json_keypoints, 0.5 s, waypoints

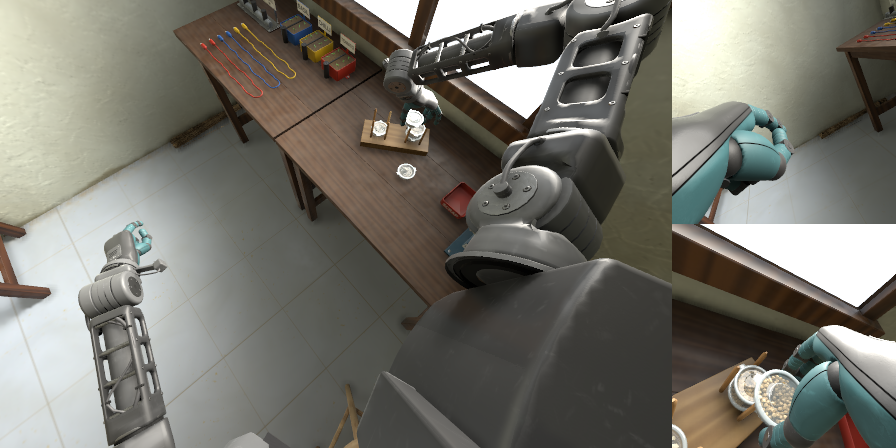R 247 -699 147, 1 0 -100, -73 -69 -1, 51, tips 16 11 125, 21 79 126, 4 75 126, -13 112 120. L 719 22 126, 25 -21 -95, -88 35 -31, 0, tips 33 -78 95, 29 -110 122, 6 -40 64, -10 -38 59. Base. Camera 186 -49 767, 17 -32 -93, -88 -47 0
{"right": {"points": [245.7, -699.1, 266.7, 272.4, -674.5, 146.9, 220.7, -723.0, 146.4], "thumb": [16.0, 11.0, 125.0], "index": [20.7, 78.8, 126.1], "middle": [4.3, 75.0, 125.5], "ring": [-12.8, 112.4, 119.9]}, "left": {"points": [689.3, 46.9, 239.8, 710.1, 25.3, 123.2, 727.8, 18.3, 129.4], "thumb": [32.8, -78.4, 94.8], "index": [28.8, -109.6, 121.5], "middle": [5.6, -40.2, 64.0], "ring": [-9.9, -37.5, 58.6]}, "base": [0.0, 0.0, 0.000]}

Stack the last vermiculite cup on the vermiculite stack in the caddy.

{"right": {"points": [229.2, -741.7, 264.1, 261.6, -728.6, 144.2, 197.7, -753.9, 143.9], "thumb": [16.1, 12.7, 125.0], "index": [20.5, 77.6, 126.0], "middle": [4.2, 75.7, 125.6], "ring": [-12.7, 111.6, 119.9]}, "left": {"thumb": [32.1, -78.8, 95.0], "index": [28.8, -109.3, 121.7], "middle": [5.6, -39.9, 63.9], "ring": [-9.9, -37.5, 59.3]}, "base": [-0.1, -0.2, 0.000]}
